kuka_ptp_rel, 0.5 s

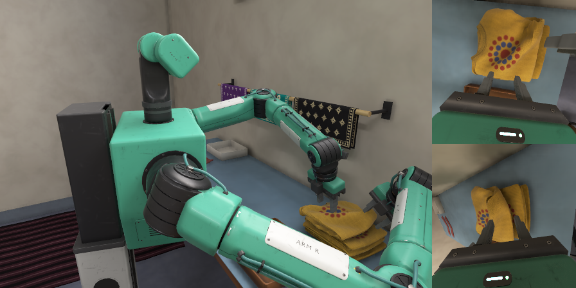R joints 66 33 -61 83 -87 78 30, 676 -102 136, 1 58 -82, 21 -80 -56, 46. L joints 101 10 -104 98 83 -87 100, 564 -22 156, 26 19 -94, 22 -97 -14, 47. Torso joints 608. Base. Camera 45 -747 637, 20 93 -31, 98 -22 -3

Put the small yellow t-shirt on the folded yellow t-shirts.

R: PTP_REL {A1 2.55, A2 -5.06, A3 -2.79, A4 -5.86, A5 -4.45, A6 -0.34, A7 0.21}
L: PTP_REL {A1 -3.14, A2 -11.66, A3 -2.09, A4 -16.10, A5 2.47, A6 -3.75, A7 -4.55}
